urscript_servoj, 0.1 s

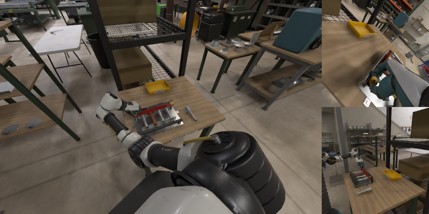R joints 37 -9 59 -47 -101 94, 540 -261 78, 0 -3 -100, -9 -100 3, 19, tips 15 30 124, 24 64 125, 7 64 125, -10 40 60, -21 40 54. Torso joints 440. Base. Head -42 47. Camera 52 -56 682, 50 -46 -73, -67 -74 0
servoj([0.6459, -0.1607, 1.0296, -0.8140, -1.7637, 1.6374])
rq_move(205)
set_thumb([0.015, 0.030, 0.124])
set_index([0.024, 0.064, 0.125])
set_middle([0.007, 0.064, 0.125])
set_ring([-0.010, 0.040, 0.060])
set_little([-0.021, 0.040, 0.054])
set_torso([0.440])
set_base([0.000, 0.000, 0.0000])
set_head([-0.7399, 0.8198])

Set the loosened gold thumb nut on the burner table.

servoj([0.5849, -0.1661, 1.1437, -0.8277, -1.6926, 1.4639])
rq_move(244)
set_thumb([0.018, 0.054, 0.115])
set_index([0.022, 0.053, 0.122])
set_middle([0.006, 0.053, 0.120])
set_ring([-0.010, 0.041, 0.057])
set_little([-0.021, 0.041, 0.052])
set_base([0.000, 0.000, -0.0001])
